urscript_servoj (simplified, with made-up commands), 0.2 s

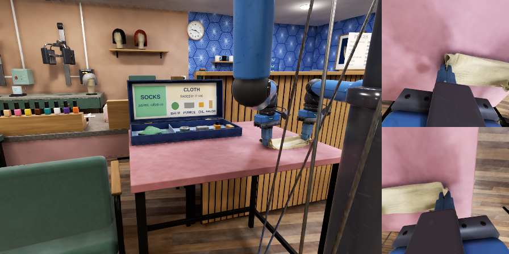R joints -4 6 85 5 -93 -14, 467 -168 23, -3 9 -100, 32 -94 -9, 3. L joints -28 0 93 3 -89 46, 399 34 23, 3 -8 -100, 32 -94 9, 4. Torso joints 766. Base. Camera -464 366 309, 97 -1 -25, -1 -100 0
right: servoj([-0.0725, 0.1091, 1.4874, 0.0880, -1.6200, -0.2480])
right: rq_move(246)
left: servoj([-0.4814, -0.0068, 1.6256, 0.0593, -1.5558, 0.8080])
left: rq_move(245)
set_torso([0.766])
set_base([0.000, 0.000, 0.0000])

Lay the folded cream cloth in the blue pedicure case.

right: servoj([-0.0715, 0.1042, 1.6107, 0.0866, -1.7368, -0.2393])
right: rq_move(255)
left: servoj([-0.4796, -0.0119, 1.7508, 0.0593, -1.6745, 0.8132])
left: rq_move(255)
set_base([0.000, 0.000, 0.0001])
